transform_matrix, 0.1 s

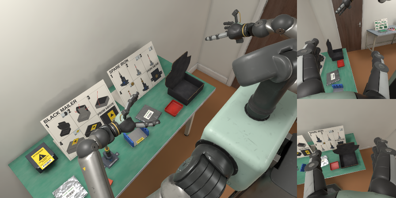R 422 -493 564, 83 -12 -54, -15 -99 0, 126, tips 0 -75 145, 23 74 147, 0 74 147, -23 74 147. L 426 58 460, -13 -99 -7, -97 14 -21, 126, tips 0 76 145, 23 -74 147, 0 -74 147, -23 -74 147. Base. Camera 42 471 1232, 42 -47 -78, -75 -66 0
right matrix: 0.530 -0.147 0.835 0.422 -0.081 -0.989 -0.123 -0.493 0.844 -0.002 -0.537 0.564; gripper: 0.126; thumb: 0.000 -0.075 0.145; index: 0.023 0.074 0.147; middle: 0.000 0.074 0.147; ring: -0.023 0.074 0.147
left matrix: -0.217 -0.967 -0.132 0.426 -0.042 0.145 -0.989 0.058 0.975 -0.209 -0.072 0.460; gripper: 0.126; thumb: 0.000 0.076 0.145; index: 0.023 -0.074 0.147; middle: 0.000 -0.074 0.147; ring: -0.023 -0.074 0.147
base: 0.000 0.000 0.000

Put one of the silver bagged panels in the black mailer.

right matrix: 0.528 -0.146 0.836 0.419 -0.078 -0.989 -0.124 -0.491 0.846 0.000 -0.534 0.566
left matrix: -0.220 -0.966 -0.132 0.424 -0.040 0.145 -0.989 0.060 0.975 -0.212 -0.071 0.461
